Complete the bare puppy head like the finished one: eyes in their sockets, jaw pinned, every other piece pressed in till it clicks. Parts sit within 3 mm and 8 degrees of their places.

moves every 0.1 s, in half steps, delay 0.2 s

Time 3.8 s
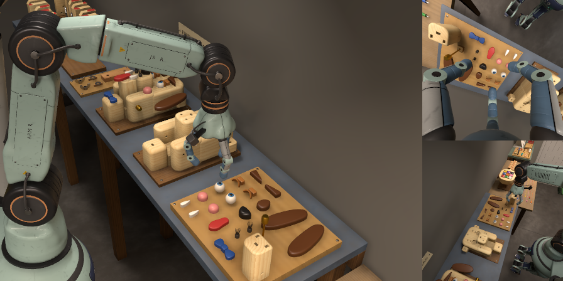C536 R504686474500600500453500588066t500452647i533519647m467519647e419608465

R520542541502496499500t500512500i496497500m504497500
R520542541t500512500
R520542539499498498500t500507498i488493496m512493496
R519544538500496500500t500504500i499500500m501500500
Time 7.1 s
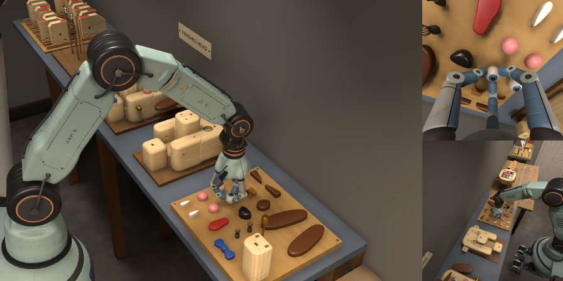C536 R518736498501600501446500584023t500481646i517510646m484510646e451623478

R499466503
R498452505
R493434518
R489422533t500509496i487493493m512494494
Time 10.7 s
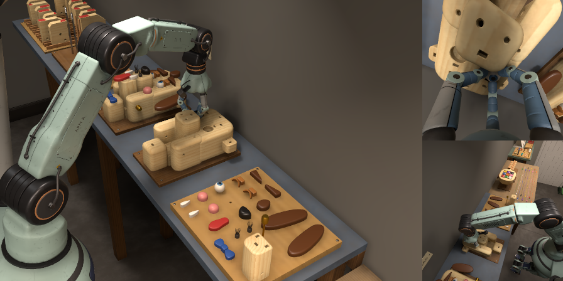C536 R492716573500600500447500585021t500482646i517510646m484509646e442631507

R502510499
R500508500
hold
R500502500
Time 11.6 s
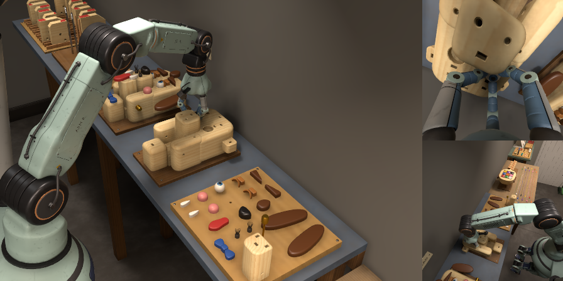C536 R492717573501600501447500585021t500482646i517510646m484509646e442631507

R500500500t500497500
hold
R500496500m498501500
R500488500t500498500
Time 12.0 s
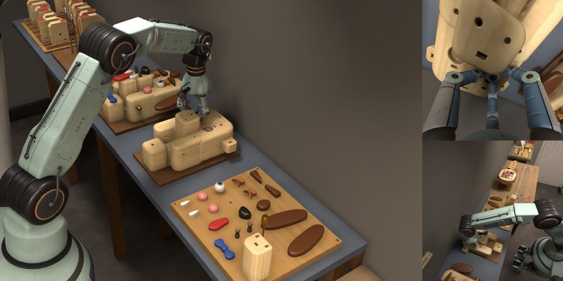C536 R492717573500600500447500585027t500479646i519511646m482511646e442631507

R501476497
R502458495t500498500i501501500
R505444487500504500500t500496500i503502500m497502500
R511438467500516500500
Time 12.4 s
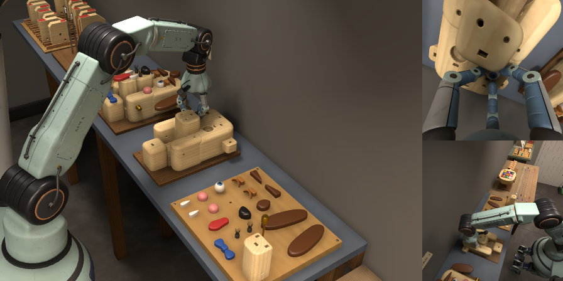C536 R492715573501600500447500585030t500477646i520511646m480512646e441630506

R517444444500526500500
R522452427500534500500
R525464419498536501500
R528478414498536501500
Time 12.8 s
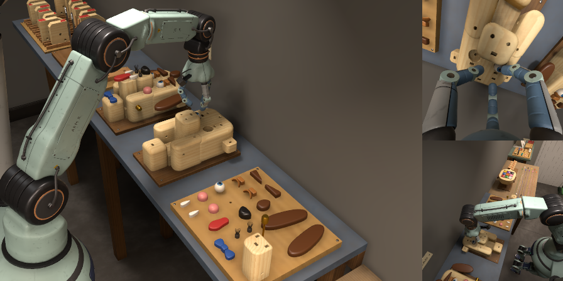C536 R495702565501600501457500590037t500473646i523513646m477513646e439625500

R527492412500538500500
R526504410500538500500
R529514411498536501500
R528528414498538501500
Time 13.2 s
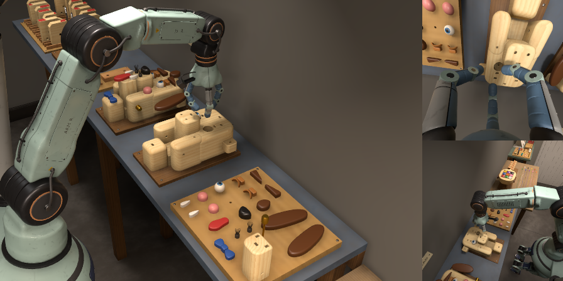C536 R500697546500600501484499599038t500473646i523513646m477514646e437619489

R525538417500538500500
R523548422500536500500
R523556429499536498500
R521564438497536499500
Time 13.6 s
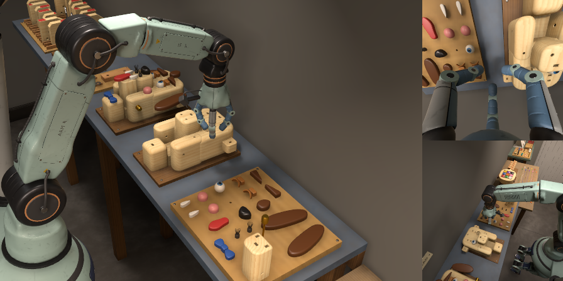C536 R505703527500600501512499599038t500473646i523513646m477514646e436616481

R517572449498534501500
R511574465500526500500
R506568478499516498500
R501550488499508498500
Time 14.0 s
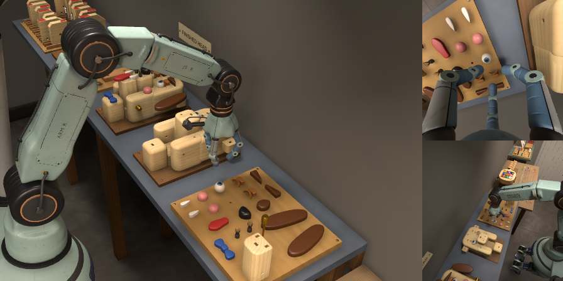C536 R510717513500600501539499592038t500473646i523513646m477514646e440617479

R501530497
R500516500
hold
hold
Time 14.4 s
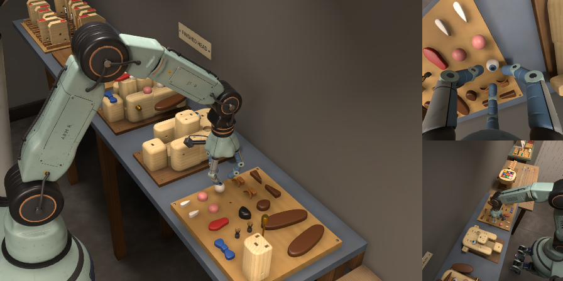C536 R511728510501600500546499589038t500473646i523513646m477514646e444620480

hold
R497510499
R496522500
R498528501501502502500
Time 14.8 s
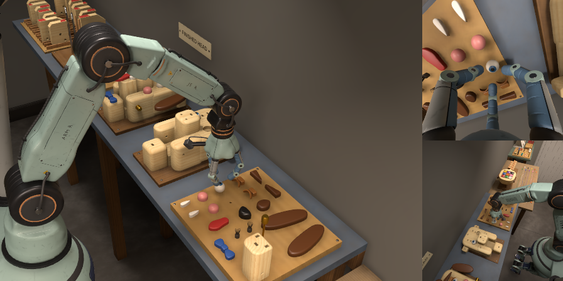C536 R511729510501600500546499589038t500473646i523513646m477514646e444620480

R500528500t500505500i497498500m503498500
R500520500500500500500
R500512500i497498500m503498500
Rt500505500i497498500m503498500
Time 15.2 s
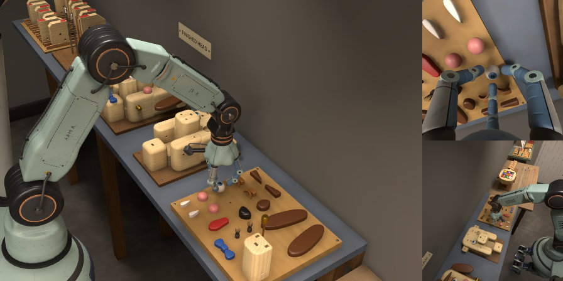C536 R510735510500600501547499588035t500475646i522513646m478513646e447622481

Rt500505500i497498500m503498500
Ri497498500m503498500
Rt500505500i496498500m504498500
Rt500501500i500501500m500499500
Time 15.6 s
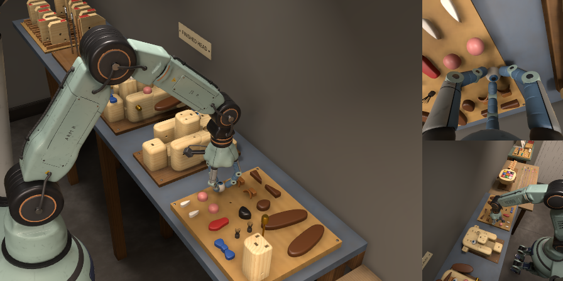C536 R510736510500600501547499589025t500481647i519511646m481511646e447622481

Rt500506498i493496497m507496497
R500500500t500511494i486492492m514492492
R500492500t500515492i481489489m519489489
R498482501t500513493i483491491m517490490
R499468503t500506497i490495495m510495495
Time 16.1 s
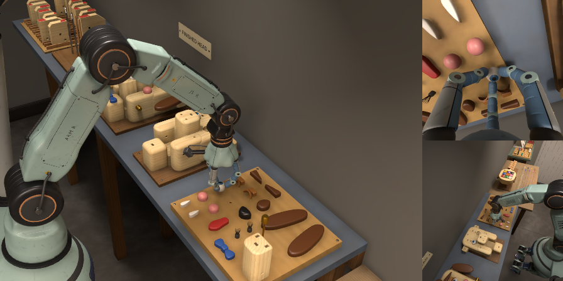C536 R510736510500600501547499589021t500484646i517509646m483510646e447622481

R501448506t500499501i500500501m501500501
R497428519t500501501i499499501m501499501
R494416536t500496505i505503506m495503506
R489416555t500497504i504502505m496502505
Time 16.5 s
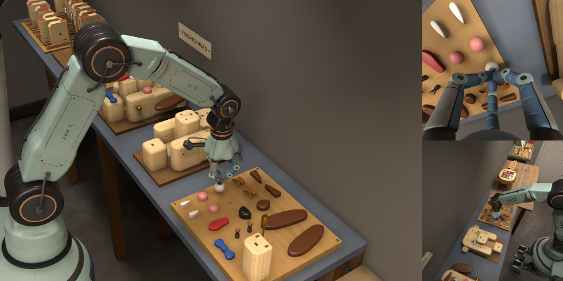C536 R510728511500600501547499589000t500492642i507504641m493504641e444620480

R487422569t500499503i502501504m498501504
R490446557t500504501i498499501m503499501
R497478528t500505500i496498500m505498500
Rt500505500i495497500m505497500
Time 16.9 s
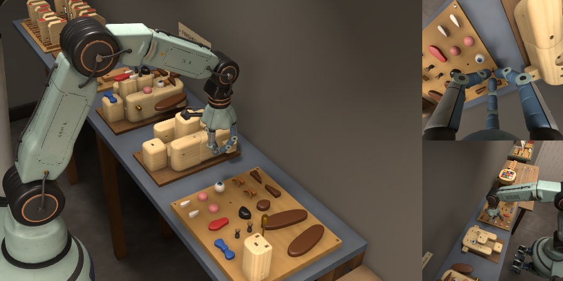C536 R508710522501600501546499589009t500489647i511506646m489506647e438617481

R499500498t500504500i495498500m505497500
R499500498t500502499m503498499
Rt500506497i494497496m506496496
Ri494496496m507496496
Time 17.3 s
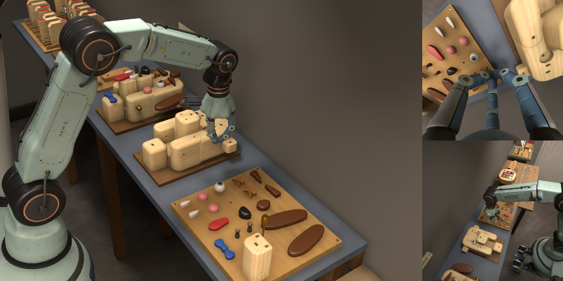C536 R507707525500600501546499589000t500493648i508504648m493505648e438617482

R500506496t500502498i498499497m502498497
R500514491t500490500i507504500m493504500
R503526481t500482500i515508500m485508500
R505540472t500481500i516509500m484509500
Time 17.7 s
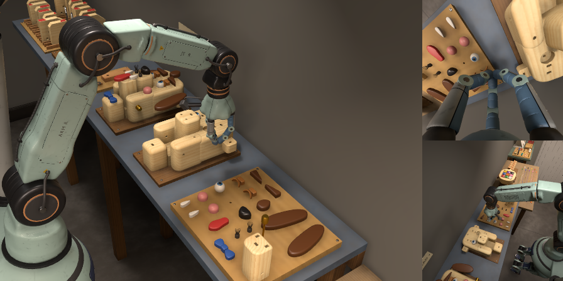C536 R507708525500600501547499589000t500493647i507505647m493504647e438617482

R507554462
R508566455
R507562456
R507552462
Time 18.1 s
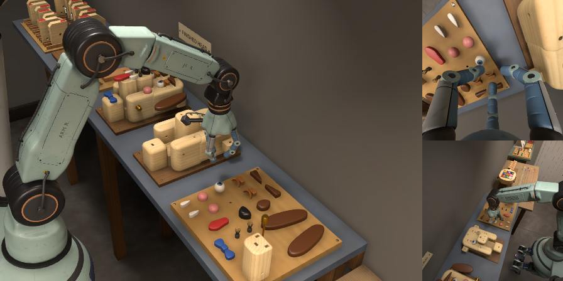C536 R508718518500600501546499589035t500474647i522513646m478513647e440618481

R506538473
R504524483
R500510491
hold
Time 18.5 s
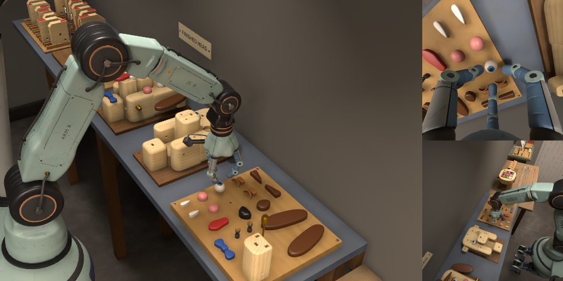C536 R510728511500600501547499589038t500473647i524514646m477514647e443619480

R500500500
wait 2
R501508502
R501520502
R501528502
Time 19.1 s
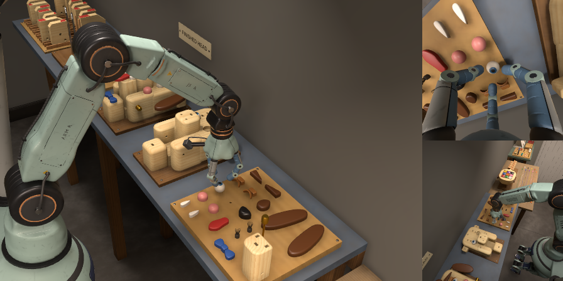C536 R510729510500600501547499589038t500473647i524514646m477514647e444620480

R501528502t500504500i497498500m503498500
R500522500t500505500i496498500m504497500
R499514498t500505500i496498500
Rt500505500i496498500m504498500
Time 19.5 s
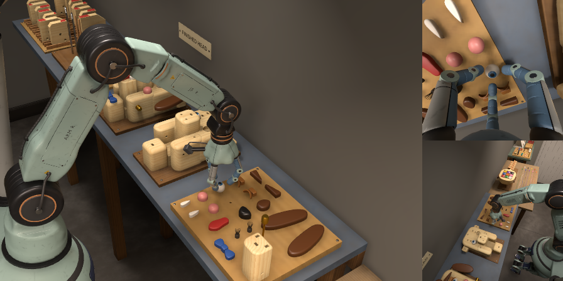C536 R510734510500600501547499589038t500474647i523514646m477513647e446621481

R500502500t500505500i496498500m505498500
Rt500505500i496497500m505498500
Rt500503500i496497500m505497500
Rt500504498i495497498m505497497
